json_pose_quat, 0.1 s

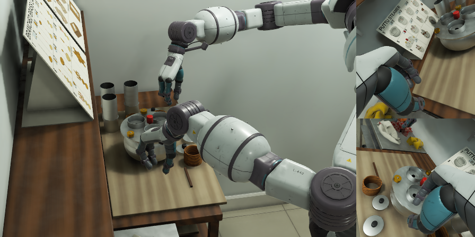R 675 -143 189, -5 3 -100, 46 89 0, 13, tips 22 34 153, 23 80 154, 9 54 92. L 660 304 206, 0 0 -100, -87 49 0, 33, tips 22 -31 153, 34 -84 155, 9 -84 154. Base. Camera 452 1608 1174, 10 -85 -52, -99 -12 1
{"right": {"position": [0.675, -0.143, 0.189], "rotation": [0.030, -0.238, -0.971, -0.008], "gripper": 0.013, "thumb": [0.022, 0.034, 0.153], "index": [0.023, 0.080, 0.154], "middle": [0.009, 0.054, 0.092]}, "left": {"position": [0.660, 0.304, 0.206], "rotation": [0.001, 0.506, -0.862, 0.000], "gripper": 0.033, "thumb": [0.022, -0.031, 0.153], "index": [0.034, -0.084, 0.155], "middle": [0.009, -0.084, 0.154]}, "base": [0.000, 0.000, 0.000]}

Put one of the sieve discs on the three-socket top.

{"right": {"position": [0.662, -0.163, 0.178], "rotation": [0.024, -0.259, -0.965, -0.002], "gripper": 0.010, "thumb": [0.022, 0.037, 0.154], "index": [0.023, 0.079, 0.155], "middle": [0.008, 0.054, 0.093]}, "left": {"position": [0.661, 0.304, 0.206], "rotation": [0.002, 0.506, -0.862, -0.001], "index": [0.034, -0.085, 0.155], "middle": [0.009, -0.084, 0.155]}}
